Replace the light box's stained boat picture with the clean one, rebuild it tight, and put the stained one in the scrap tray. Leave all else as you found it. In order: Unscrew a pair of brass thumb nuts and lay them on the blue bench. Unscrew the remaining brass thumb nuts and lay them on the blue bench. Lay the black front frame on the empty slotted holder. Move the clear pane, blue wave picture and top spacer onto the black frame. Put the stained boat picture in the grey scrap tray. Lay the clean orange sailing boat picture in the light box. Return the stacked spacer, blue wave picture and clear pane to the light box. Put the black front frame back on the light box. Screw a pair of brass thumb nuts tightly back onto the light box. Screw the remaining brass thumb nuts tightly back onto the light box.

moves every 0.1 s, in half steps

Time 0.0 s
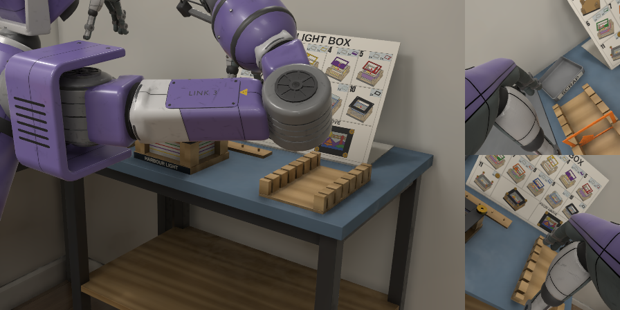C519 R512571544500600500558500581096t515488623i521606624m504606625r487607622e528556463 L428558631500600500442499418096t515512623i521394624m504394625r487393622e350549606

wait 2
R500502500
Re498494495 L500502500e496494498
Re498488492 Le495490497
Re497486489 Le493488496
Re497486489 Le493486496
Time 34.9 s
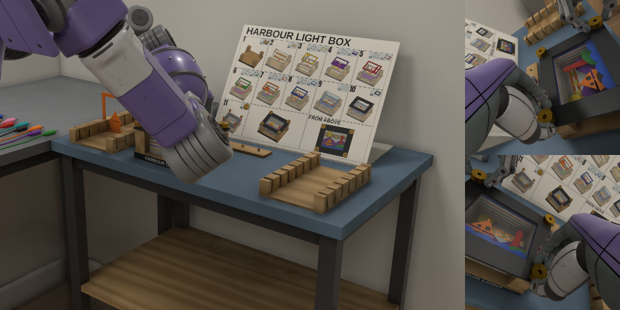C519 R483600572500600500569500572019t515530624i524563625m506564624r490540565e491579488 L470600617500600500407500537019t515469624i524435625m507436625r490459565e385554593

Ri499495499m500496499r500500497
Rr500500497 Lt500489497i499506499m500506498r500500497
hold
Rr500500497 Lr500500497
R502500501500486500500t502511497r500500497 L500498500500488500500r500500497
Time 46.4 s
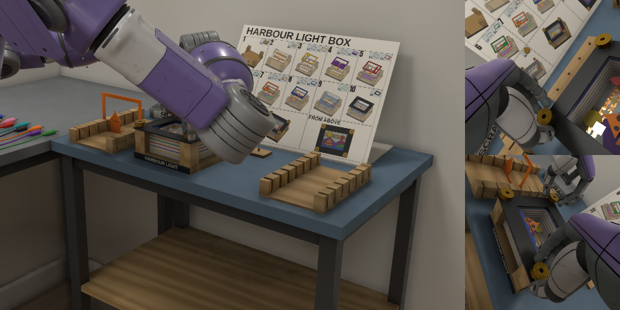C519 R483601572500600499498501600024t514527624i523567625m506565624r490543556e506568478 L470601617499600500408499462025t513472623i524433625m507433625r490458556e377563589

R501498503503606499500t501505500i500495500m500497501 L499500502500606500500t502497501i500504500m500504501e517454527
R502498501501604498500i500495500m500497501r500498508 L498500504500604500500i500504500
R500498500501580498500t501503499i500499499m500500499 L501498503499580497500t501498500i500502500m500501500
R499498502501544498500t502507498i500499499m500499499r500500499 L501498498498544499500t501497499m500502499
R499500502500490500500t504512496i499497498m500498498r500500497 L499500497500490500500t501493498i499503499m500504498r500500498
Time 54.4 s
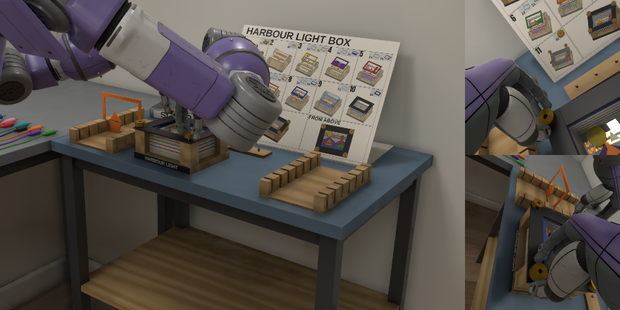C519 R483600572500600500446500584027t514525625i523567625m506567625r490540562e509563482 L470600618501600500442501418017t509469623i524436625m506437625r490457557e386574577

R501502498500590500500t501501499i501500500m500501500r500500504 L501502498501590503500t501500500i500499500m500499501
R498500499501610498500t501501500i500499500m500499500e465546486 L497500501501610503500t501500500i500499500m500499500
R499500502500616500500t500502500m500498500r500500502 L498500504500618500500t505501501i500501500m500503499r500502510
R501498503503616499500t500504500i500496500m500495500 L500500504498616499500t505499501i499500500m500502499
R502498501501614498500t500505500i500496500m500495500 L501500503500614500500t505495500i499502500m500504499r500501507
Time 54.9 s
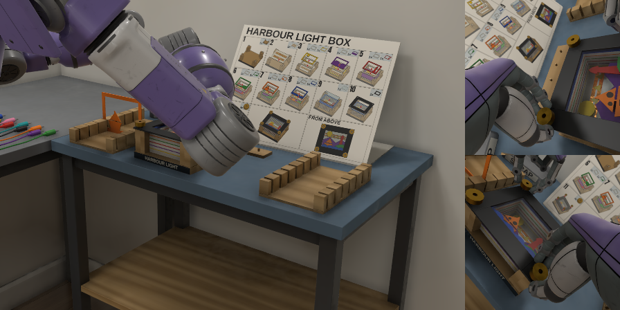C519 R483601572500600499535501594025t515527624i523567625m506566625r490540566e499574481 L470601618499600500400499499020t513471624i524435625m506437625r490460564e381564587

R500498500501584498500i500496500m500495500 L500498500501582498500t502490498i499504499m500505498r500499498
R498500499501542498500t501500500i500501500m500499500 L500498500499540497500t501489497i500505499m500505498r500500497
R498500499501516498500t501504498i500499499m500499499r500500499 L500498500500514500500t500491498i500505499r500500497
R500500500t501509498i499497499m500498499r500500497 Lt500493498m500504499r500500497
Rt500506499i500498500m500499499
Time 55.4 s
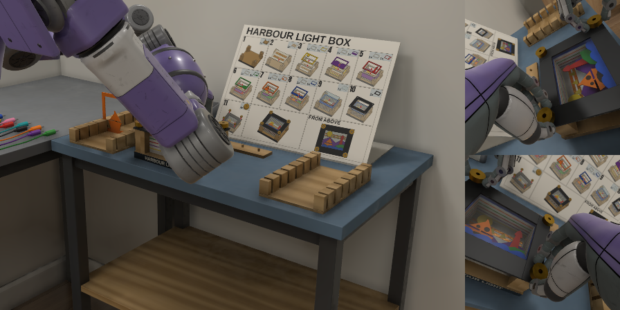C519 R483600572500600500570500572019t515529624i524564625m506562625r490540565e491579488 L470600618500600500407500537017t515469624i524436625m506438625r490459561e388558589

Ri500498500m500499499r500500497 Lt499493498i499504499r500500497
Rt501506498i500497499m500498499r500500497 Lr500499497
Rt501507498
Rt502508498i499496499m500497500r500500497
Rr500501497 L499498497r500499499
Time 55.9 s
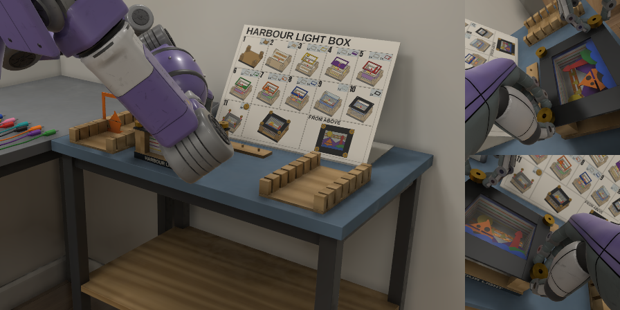C519 R483600572500600500569500572018t515530624i524563625m506562624r490540561e492579488 L470600618500600500407500537017t515469624i524436625m506438625r490458557e388558589

Rt502509498
Rr500501497
Rt501510498i500496499m500497499 Lt500491498m500505498r500499499
Rt502511497r500501498 Lt501490497i500505499
Lt501489497m500506498
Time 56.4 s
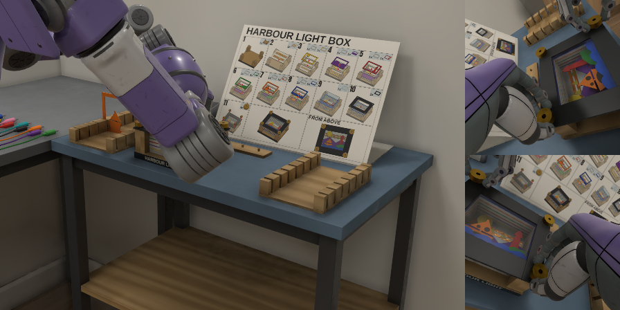C519 R483600572500600500569499572017t515530624i524563625m506561625r490542557e492579488 L470600617500600500407500537017t514469624i524436625m506438625r490457556e388558589

R500498500r500502499
R500498500500488500500 L501496498500490500500
R500498500500460500500 L501496498500462500500
R500498500500436500500 L500496500498436499500
R500498500500426500500e552464462 L500496500498426499500
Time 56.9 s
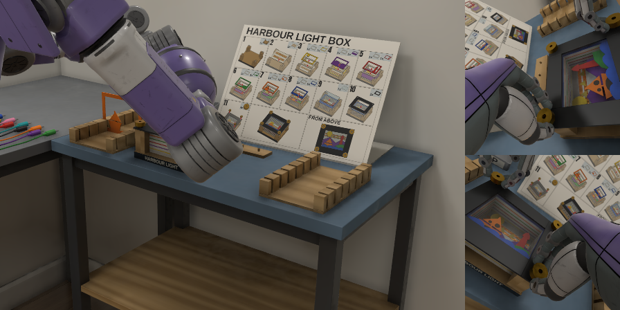C519 R483600572501600500549500587017t515530624i524563625m506561625r490543556e496576484 L470600617500600500401500513017t513469624i524437625m506438626r490457556e383562588

R500498500500422500500 L500496500500422500500e473536479
R500500500499422502500 L501496498500422500500t504491498
R500500500499424502500 L499498497500424500500t504490497i498505498
R500500500499424502500 L500500500500424500500
R500500500500426500500 L500502500500424500500
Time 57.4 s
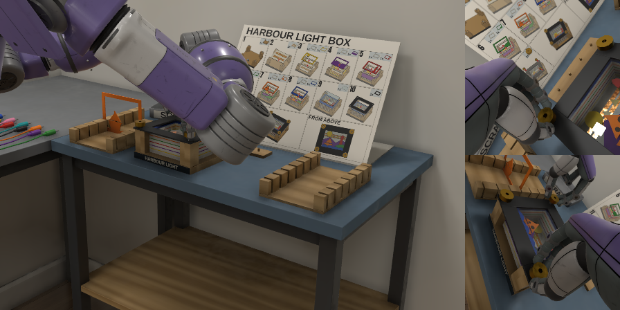C519 R483600572501600499480501598017t515531624i524564625m507561625r490543556e507566479 L470599617500600500416500446016t514469624i524436625m506439625r490457556e380570583

R500500500502426501500i499494499m499496498 L501502498500424500500m500504498
R500500500499424502500 L501502498500422500500
R500498500499424502500 L501502498500424500500
R500498500500424500500 L500502500499424502500
R498500499500424500500 L500500500499426502500
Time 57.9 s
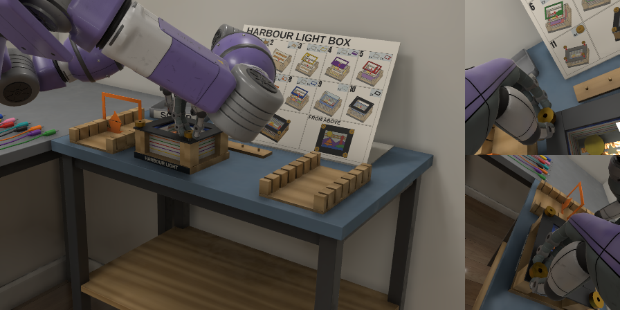C519 R483600572500600500423500564017t515531624i524564626m506561625r490543556e510560487 L470600617501600500469500405016t515469624i523436625m506439625r490457556e392574575

R498500499500422500500 L501500498499422502500
R500500500500424500500 L500502500499424502500e568478479
R500498500500436500500 L501500498499436502500
R500496500500464500500 L500498500501464503500
R501496498 L500496500t501491498i500504499m500503499
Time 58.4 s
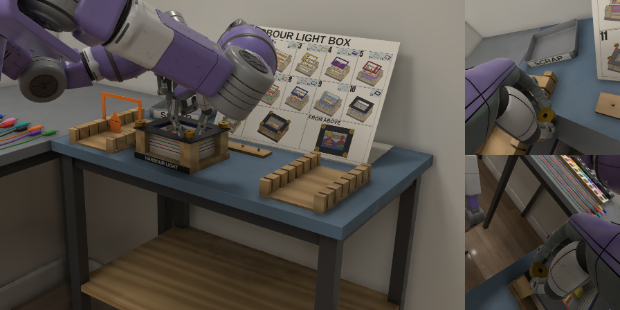C519 R483599572500600500401500511016t515531624i524564626m506561625r490543556e507556501 L470599617501600500526500403016t515469624i523436625m506439625r490457556e407570569

L498498499t501493498i500503499m500502499
L498500499500500500500
Li499504499
L500500500
R500498500t501509498i498493497 L500498500
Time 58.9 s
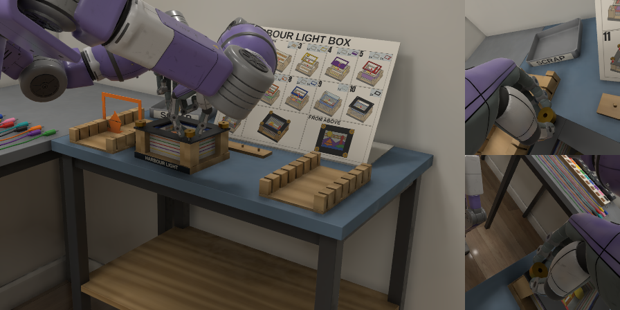C519 R483599572500600500401500511016t515531624i524564626m506561624r490543556e507556501 L470599617500600500527500404017t515469624i524435625m506439625r490457556e407570569

R500494500 L500494500
R499488502 L500488500
R500482500 L500482500
R508476498500506500500 L502472501500506500500
R531464489500526500500t501510497m501498499 L499458506500522500500
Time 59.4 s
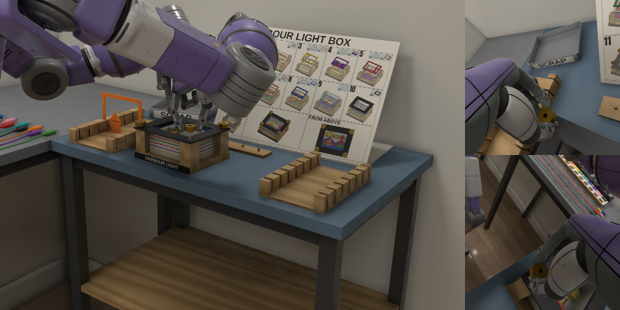C519 R484596572500600500401500513017t515530624i523563625m506560624r490543556e508555500 L470595617500600500525500403017t515469624i524435625m506439625r490457556e407569570

R554470483500546500500 L498452512500540500500
R570506478500560500500 L496468516500554500500
R573548478500562500500 L498484517500562500500e446502533
R565582480500556500500 L499496520500566500500t500492498i499505499m500503499e441496539
R551592484500544500500 L498498521500566500500t500491498i499506499m500504499e443492535
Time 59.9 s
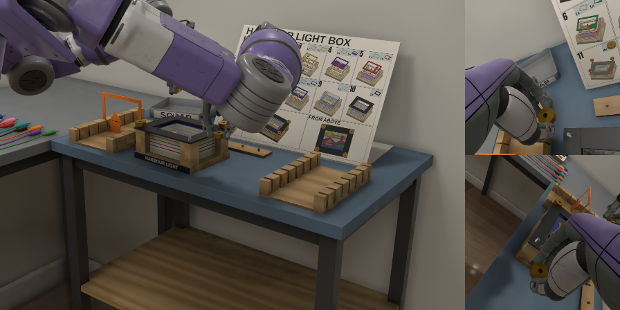C519 R500601567500600500419500558017t515531624i523563625m507561624r490543556e512557484 L470588621500600500477500403017t515469624i523435625m506439625r490457556e396568578

R536576487500530500500 L496506520500566500500t500490497i499506498e447494528
R522542493501518498500 L497518519500566500500m500504498
R510520498 L497538519500566500500
R502504501500502500500 L497562519498558499500t502490498
L497590514498542499500
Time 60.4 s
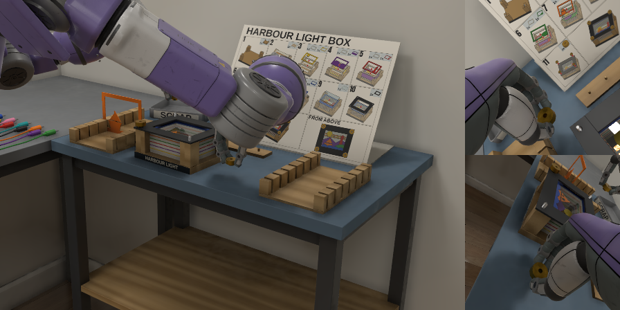C519 R506612565500600500429500570017t515531624i523563625m507561624r490543556e511561479 L469596627500600500427500432016t514468624i523436625m506439625r490457556e384567584

L498596508501524498500
L498578504500514500500
L499546502500508500500
L502520501
Lt501494498i500504499m500502499
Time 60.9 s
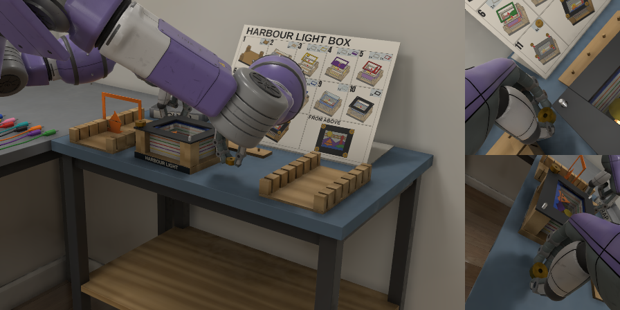C519 R506612565500600500429500570017t515531624i523563625m507561624r490543556e511561479 L469612628500600500418500443016t515469624i523436625m506439625r490457556e382571581

hold
hold
R500510500 L498508499
R500520500 L498520499
R498530499 L500530500
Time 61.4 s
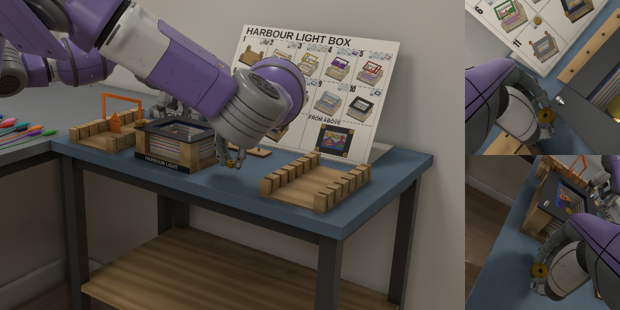C519 R506614565500600500429500570017t515531624i523563625m507561624r490543556e511561479 L469614628500600500418500443017t515469624i524436625m506439624r490457556e382571581

R500530500 L502530501
R500526500 L501524498
R500516500t500507498i500495499 L500516500t501495499i499503500m500502500
Rt500502500i500498500m500499500 L500508500t500498500i500501500m500501500
Rt500499500i500501500m500501500 Lt500501500i500499500m500499500
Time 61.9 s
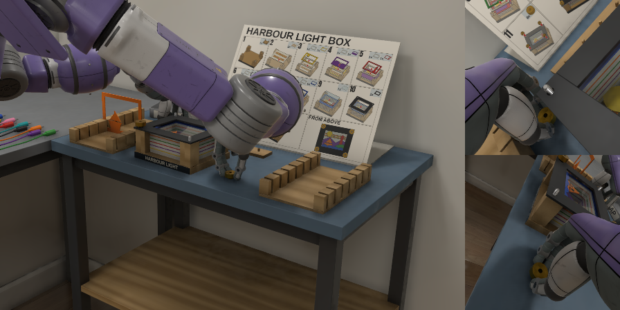C519 R505620565500600500429500570017t515530624i524564625m507561624r490543556e509563480 L469620628500600500418500443017t515469624i524435625m506438625r490457556e383572579

Rt500499500i499501500m500502500 Lt500501500
Rt500498500i499502500m500502500 Lt500502500i500498500m500498500
Rt500498500i500503500m500503500 Lt500502500i500497500m500497500
Rt500496500i500505500m500506500r500499502 Lt500505500i500495500m500494500r500501501
Rm500506500r500499505 Li500497500m500494500r500501505
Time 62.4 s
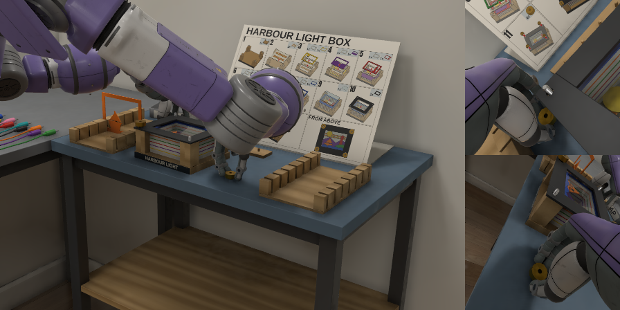C519 R505619565500600500429500570024t514527624i523567625m507565625r490543556e509563480 L469619628500600500418500443024t514473624i524432625m506435625r490457556e383572579

Rt501497500i501503500r500499505 Lt501504500r500503507
Rr500499505 Lr500502507
Rr500499505 Lm500499500r500501505
Rt500499500m500501500r500499504 Lr500500503
Rr500499503 Lr500500502
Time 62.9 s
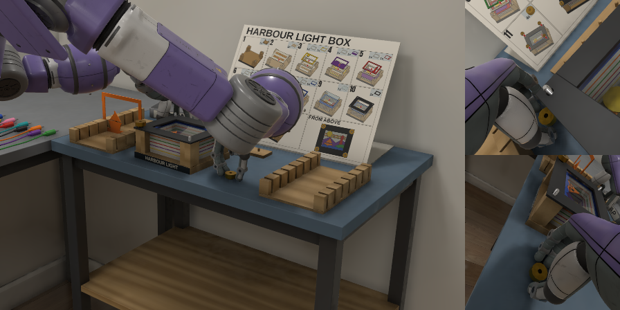C519 R506619565500600500429500570031t515524624i524570625m507570625r490541564e509563480 L469619628500600500418500443031t515476624i524430625m506430625r490459565e383572579

Rr500499502
hold
R500498500t500499500i500501500m500501500 L500496500t500501500i500498500m500499500
R500482500 L500480500
R499460502500502500500 L500460500
R499438506500514500500 L497438496500506500500t500501500
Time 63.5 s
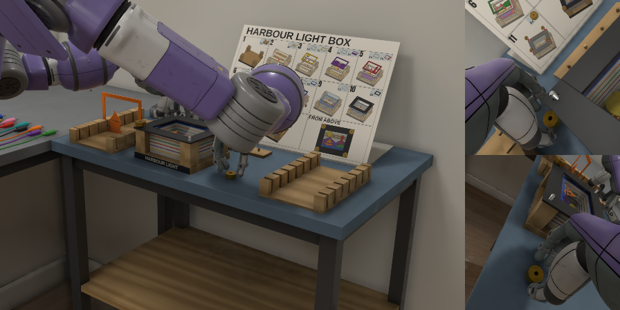C519 R505615565500600500429500570033t515523624i524571625m507571625r490540566e510562479 L469615628500600500418500443033t515477624i524428625m506429625r490460566e382571580

R498424512500528500500e520474483 L496422491500512500500
R496408520500544500500e522468484 L491406482500526500500
R495396527500556500500 L487400473500540500500
R495386531502564501500 L482420466500552500500
R493388530500564500500 L481450458497562501500
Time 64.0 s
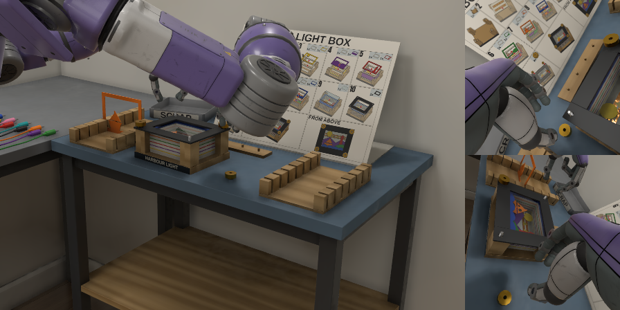C519 R505591571501600500463500593033t515523624i524571625m507571625r490540566e515554477 L466593622500600501406501467034t515478624i524428625m506429625r490460566e378565587

R493386530500566500500 L480472456497568501500
R494394528499564502500 L480486456500566500500
R493408530501564503500 L479494455500566500500
R493430530502564501500 L480498456499566502500
R493458530500566500500 L480500456499568502500
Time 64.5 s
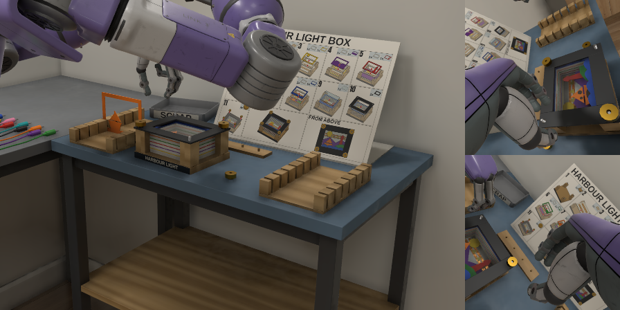C519 R503565579500600500521500598033t515523624i524571625m507571625r490540566e516547489 L461588611500600501404500527034t515478624i524428625m506429625r490460566e375561590

R494486528500564500500 L481502454497566501500
R496516529500564500500 L480504453498566499500
R496538529500562500500 L480506456500564500500
R493558530500564500500 L480512456499564502500
R493570530500564500500e457526552 L482518461499560502500
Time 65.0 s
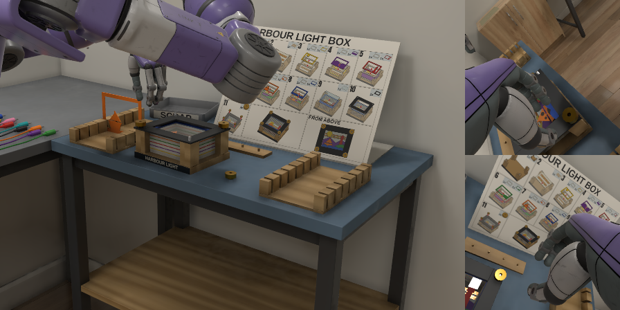C519 R502570586500600500572500569033t515523624i524571625m507571625r490540566e508551504 L455590598501600500436500577034t515478624i524428625m506429625r490460566e378560590

R494576528500564500500e453526550 L486522470500546500500
R494578528500564500500 L491522479500532500500
R494576528499560497500 L496516491
R495570527499556497500
R496554520500544500500 L500500500500500500500
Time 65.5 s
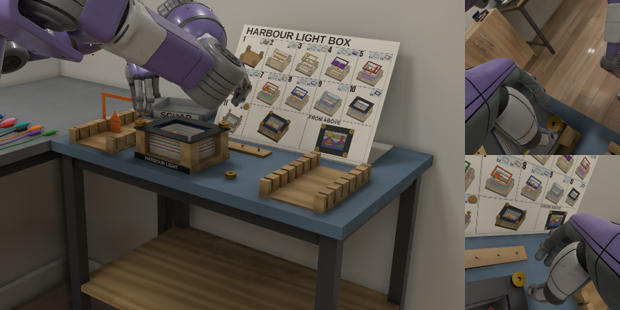C519 R500589594500600500598500520033t515523624i524571625m507571625r490540566e494557517 L453594594500600500457500590034t515478624i524428625m506429625r490460566e381560590

R496536512500530500500 L500500500
R500516504501514498500
R499506502
hold
hold
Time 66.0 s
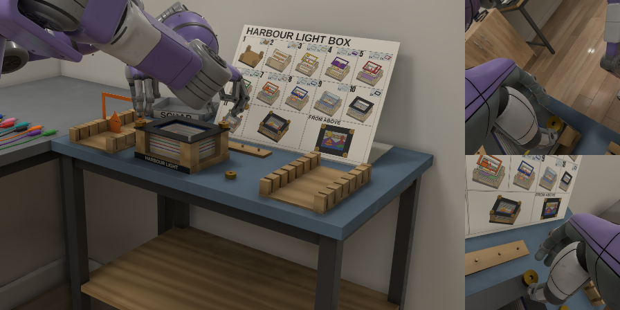C519 R500594596501600500600499507033t515523624i524571625m507571625r490540566e490558521 L453594594501600500457500590034t515478624i524428625m506429625r490460566e381560590

R500508500
R500516500 L500502500
R499522502 L499514502
R499524502 L501528503
R500522500 L501532503
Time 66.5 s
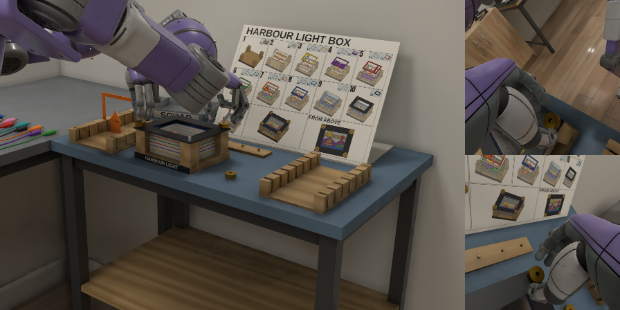C519 R500599596501600500600499507033t515523624i524571625m507571625r490540566e489559520 L453598594501600500457500590034t515478624i524428625m506429625r490460566e381561589

R500518500t500502500i500498500m500498500 L500528500t500497500i500503500m500502500
R500510500t500508500i500492500m500493500 L500516500t500495500i500508500m500508500
Rt500502500i500499500m499500500 Li500510500m500509500
Rt501512498i499495499m499495499r500500498 Lt500496500i500505500m500504500
Rt500502500i500497500m500497500r501500500 Lt500496500i499504500m500501500
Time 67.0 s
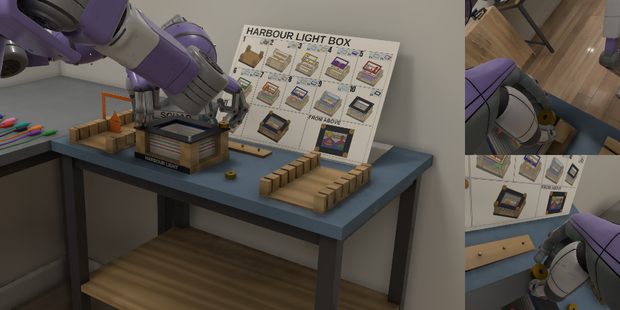C519 R500601596501600500600499507022t516530624i524566625m506567624r490540565e488560520 L453601594501600500457500590021t515472624i524436626m506436625r490460566e381562588

Rt500502501r500500501 Lt500496500i499500500m500499500
Rt499496501i500497501m500497501r500500501 Lt500498500i500501500m500501500
Rt500505498i499498499m500498499 Lt501493498i499505498m500505498r500500499
Rt501517494i499493497m500493497r500500497 Lt501485495i499510497m500509497r500500497
Rt503528489i498488495m499489494 Lt502480493i498512496m499511496
R500500500500498500500t503528489i498487495m499488494r500500497 L500498500500498500500r500500497
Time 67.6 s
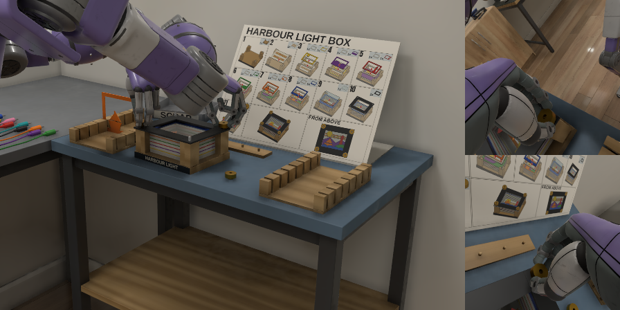C519 R500601596501600500600499507016t516532623i524563624m506563624r490540564e488560520 L453601594501600500457500590016t516468624i524438625m506438625r490460563e380562588

R500498500500486500500i498487496m499487495r500500497 L500498500500486500500t501481493i498512496r500500497
R500498500500468500500r500500497e528498477 L500498500500468500500
R502498501500446500500t502526489r500500497 L500498500500446500500r500500497
R502498501499424502500i498486495r500500497 L500498500500422500500r500499497
R500500500499402502500 L500498500500402500500
